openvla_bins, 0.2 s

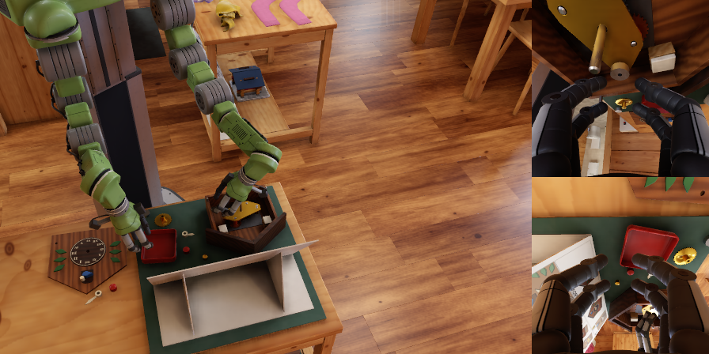R -341 174 1395, 21 63 74, -29 -68 67, 28, tips 19 -22 147, 18 22 147, -18 22 147, -18 -22 147. L -140 85 1560, -54 55 63, -7 72 -69, 33, tips 18 25 146, 18 -24 147, -18 -24 146, -18 24 146. Base. Camera 1277, 3 -69 -72

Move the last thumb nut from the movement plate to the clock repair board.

128 128 128 128 128 128 57 128 128 128 128 128 128 128 128 128 128 128 128 128 132 133 128 127 127 66 128 128 128 128 128 128 128 128 128 128 128 128 128 128 128
